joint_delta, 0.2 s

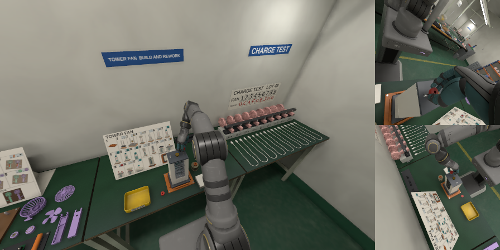R joints 4 33 -10 72 27 105 -143, 453 -15 278, 0 0 -100, -63 77 0, 13, tips 12 26 104, 20 50 105, 5 53 105. Torso joints 570. Base. Camera 21 127 776, 75 -29 -60, -36 -93 0

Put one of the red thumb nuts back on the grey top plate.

R500502501497498502497487t501512496i499495498m500493497 B500500500
